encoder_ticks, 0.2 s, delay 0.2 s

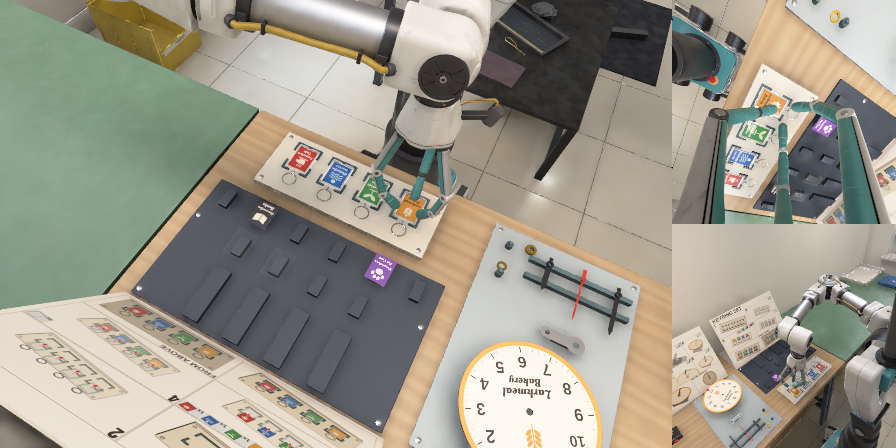R joints 104 13 -95 120 -94 80 -75, 339 92 50, 11 9 -99, 99 4 11, 28, tips 0 -18 199, 19 9 200, -19 9 200. Torso joints 259. Camera 739 167 644, -45 -23 -87, -51 86 4
3232,2200,963,3417,984,2963,1191,28,0,-18,199,19,9,200,-19,9,200,259

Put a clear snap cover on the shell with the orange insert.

3207,2165,945,3370,1040,2988,1168,13,0,-15,198,10,5,197,-9,5,197,259
